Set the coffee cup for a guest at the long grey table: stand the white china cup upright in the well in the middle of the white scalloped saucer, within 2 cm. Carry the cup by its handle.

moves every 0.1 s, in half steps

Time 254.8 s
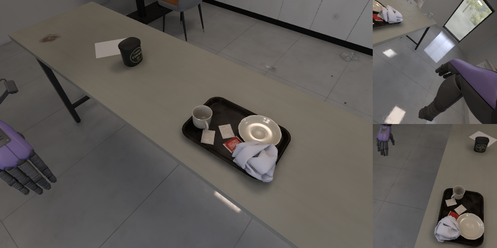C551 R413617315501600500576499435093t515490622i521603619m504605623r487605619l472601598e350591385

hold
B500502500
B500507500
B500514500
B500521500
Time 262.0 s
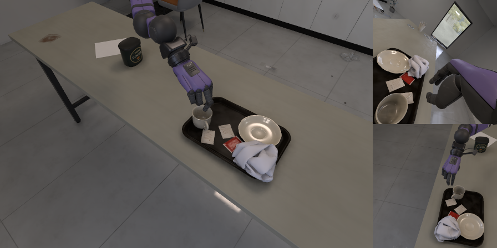C551 R513622370513598484563480425022t515526622i523559622m506566623r491532579l482532571e459581473

Rt500506500m500495500
R500502500t500506500i501500500m500495500
R500512500t500506500m500495500e498512501
R500530500t500506500m500495500e498530501
R501544502t500505500m500495500e498542501
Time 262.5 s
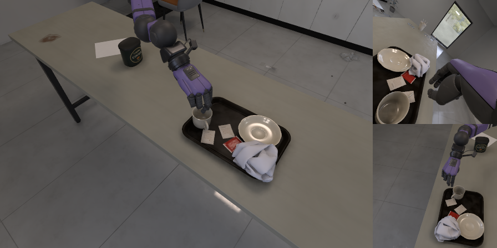C551 R513626370513598484563480425008t515535622i524559622m506558623r491532579l482532571e459584473

R500552500t500505500i500505501m500495500e498544501
R500550500t500505500m500495500e498542501
R500542500t500505500m500495500e498540501
R500536500m500498499e500540500
R500528500t501507497i499496499m499496498r500499498l501500499e499540498
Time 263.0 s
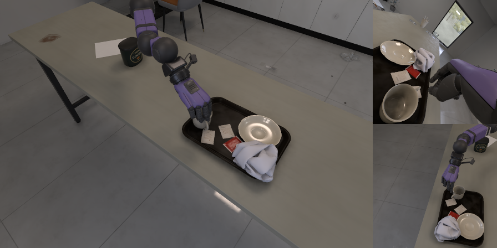C551 R513638370513598484563480425001t515542622i524563623m506552623r491532579l482532571e459595473

R500514500t502518491i498490497m499491495r500499496l501499497e499526498
Rt504527485i497485496m498486493r500499496l501499496
R499498498m499487493r500499496l502499496
Rt498495502i501504501m500502501r500500502l500501503
Ri501498500m500505503
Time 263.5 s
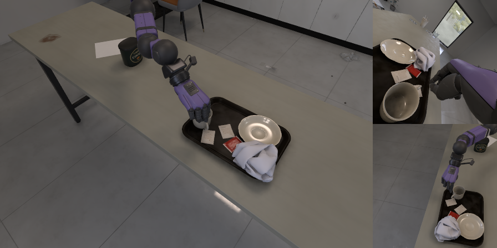C551 R513639370513598484563479425000t517549619i523560622m506547620r491531577l483532568e459598473

R500502500
R498512501i500498500
R497522499i500496499m500504502
R496534500499500498500i500495499
R495538498t498493502
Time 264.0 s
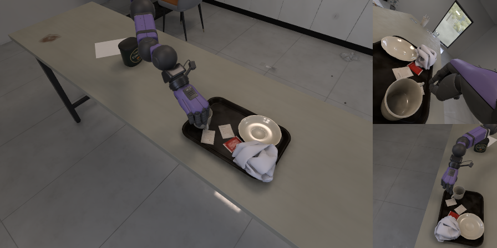C551 R512645370514598484562479425000t517546620i525557622m506548621r491531579l482532570e459598473

R500536500t498494501i499498499
R511526499t498500499i499498499m500501500r500500497l500500499
R521514501t499502499r500499496l501499497
R526504503t501514494i498494498m499493496r500499496l501499496
R530500505t500506498i499497499m500497499r500499496l502500496
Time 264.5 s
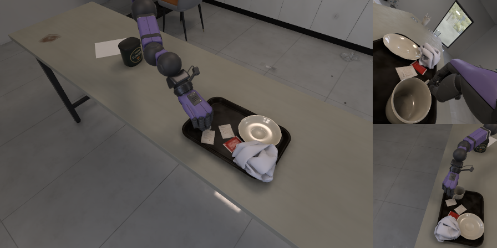C551 R516649370513598484563479425000t516545620i523554621m505549622r491530575l482531566e460598473

R530500507t499501500i500499500m501500500r500499496l502500496
R528502511m501500500r500499496l501500497
R527502513t500510495i499494498m500495497r500499496
R524502517t502522489i497489496m499489494r500499496l500500499
R524500517t503528484i497486494m498485491r500499496l500500498
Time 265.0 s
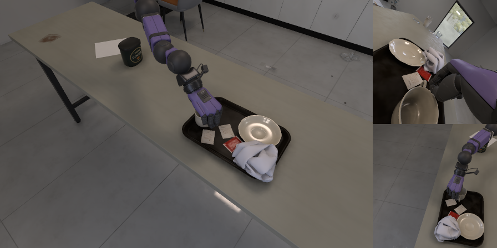C551 R524649373513598484562479425000t516547620i523554621m505548621r492529570l483531562e463599475

R521498519i497486494r500499496l501500497
R522500521t504524485m499489493r500499496l501500497
R517502525m499491494r500500496
R515500526t501516491i497489496m499495497r500500496l500500496
R513500527t502520488i497485495m499492496r500500496
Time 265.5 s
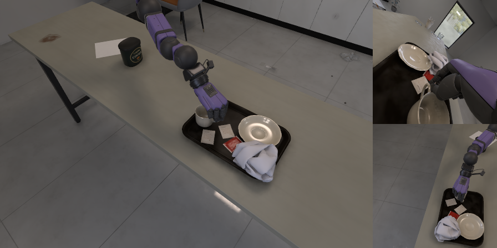C551 R529649379514598484562479425000t518549619i524556622m506545620r492528565l483531556e465600479

R511500526t503523485i497484493m499491494l500500499
R508500529i496483493m498491494r500501498
R505500529t502518490i495487495m499495497
R504500530t503519489i495486495m499493497l501500502
R501500529t503521487i497483493m499495496
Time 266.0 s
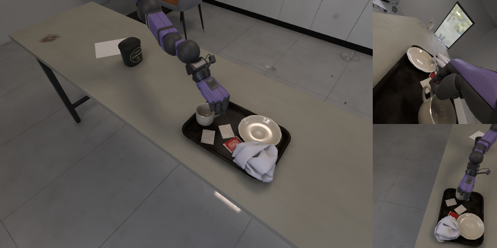C551 R531649387514598484562479425000t517551619i523556622m505541619r492529563l483531556e464603486

R495502530m499495496
R492500529t501514492i497487495m500499498
R494494528t501509496i495492497m500497500
R496486522t499498502i497499500m500503503r499500499
R501472511t500500501i497496499m500504503r499501502l500500504
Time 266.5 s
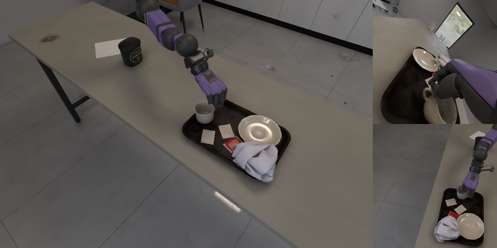C551 R529647394514598484562479425000t516553619i525555621m506542619r492529564l483531556e461605493

R506460499t500504499i497493498m500503501r499501503l500500505
R508462494t501505497i497491497m500502500r500501503l501500505
R505472497t501507496i497491497m500501500
R502486499t502508496i497491497r500500497l501500500
Rt501504497i498493498m499501501l500500496
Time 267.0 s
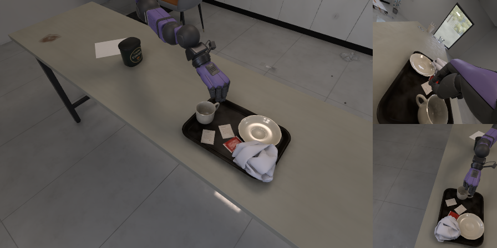C551 R531640393514598484562479425000t515553618i525554621m505543619r492530568l483531560e462605491

Rt499498500i499497499m499505503
Rt499492502i500499500m499507504r500499496
Rt499493502r499500500l501500503
Rt498494502i500499500m499507504r500500502l501499504
R502500504496498500500t498492502i501501500m499509504r500500503l501499504
R503498510491498500500t497484503i501507502m499515505r500501505l501500505
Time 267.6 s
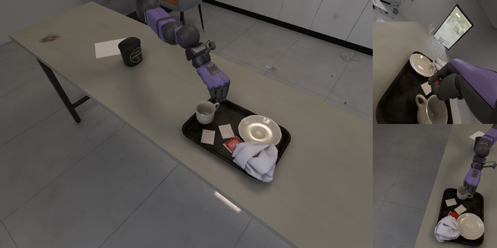C551 R531640394514597482563477426000t516551618i526555621m505543618r492529568l483530560e462605492

R502492517483498502500t497476503i500511502m499523506r499501506l499502507
R502484521476498505500t496477503i500512502m498518504l499501506
R505478524471500508500t499487501i500507501m500512501r500501503
R506474526468502512500t500496501i499503501r500501503l500501502
R505478524468502516500t501499501m501503500r500501503l500501502
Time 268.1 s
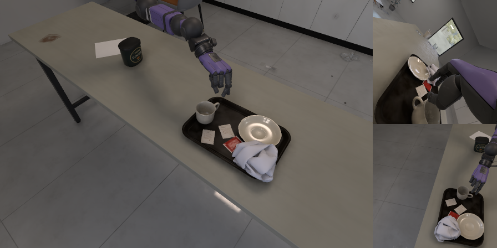C551 R531634399506591458565465433025t513527621i526568624m504567624r492531576l482532567e459607503

R505486522471504519500i499500500m502501500l500501502
R505496520472506521500t501501500i499499500m502500499r500500502l500501504
R506510521473506522500t501501500r500500501
R505524520475506522500l500500502
R504530516479508522500i499499500m501500500
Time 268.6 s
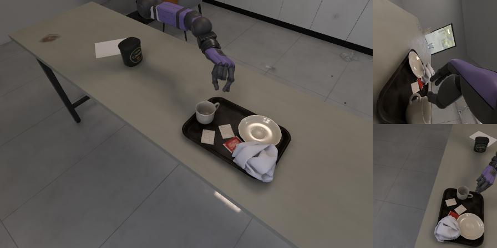C551 R532636404487577438570463439024t514528622i524567624m506567623r491531578l482532571e459608508

R503530510484506517500t501501500
R504526507488504513500
R500518504493502508500
R501508502497502504500
hold
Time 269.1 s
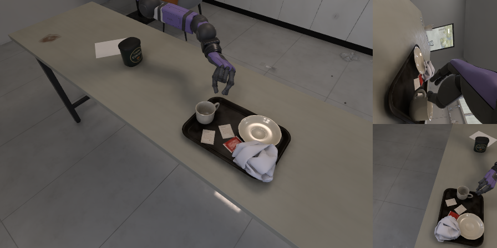C551 R532640405478571433571464439023t515528622i524567623m507567623r491531578l482532571e462607507

hold
R498508496
R496518493498500501500
R492528488499502503500
R491530487499502503500
